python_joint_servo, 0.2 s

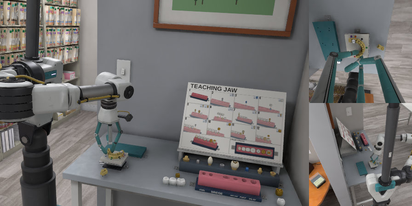R joints 104 45 -97 116 -80 80 6, 422 -70 68, -5 14 -99, -44 -89 -10, 30, tips 0 -13 200, -35 -20 145, -9 8 200. Torso joints 268. Camera 881 -980 579, -28 92 -28, 95 31 6
arm.servo_j([1.824, 0.784, -1.698, 2.020, -1.400, 1.396, 0.100])
arm.gripper.move(0.030)
arm.move_thumb(0.000, -0.013, 0.200)
arm.move_index(-0.035, -0.020, 0.145)
arm.move_middle(-0.009, 0.008, 0.200)
torso.move(0.268)

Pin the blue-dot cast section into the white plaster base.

arm.servo_j([1.818, 0.784, -1.702, 2.023, -1.408, 1.389, 0.102])
arm.gripper.move(0.015)
arm.move_thumb(0.000, -0.007, 0.198)
arm.move_index(-0.034, -0.020, 0.146)
arm.move_middle(-0.004, -0.001, 0.198)
